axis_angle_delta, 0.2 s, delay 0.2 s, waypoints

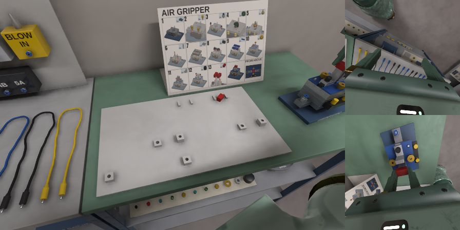R 306 -704 1034, 2 0 -100, -99 16 -2, 28. L 268 411 1123, 0 0 -100, 0 100 0, 110. Base. Head -29 49. Camera 156 -38 1317, 58 -32 -75, -48 -88 0

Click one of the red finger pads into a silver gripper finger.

right position: 0.0 0.0 -0.8; rotation: 0.13 0.96 0.25 0.3; gripper: 0.0
left position: 0.0 0.0 0.0
base: 0.0 0.0 0.1
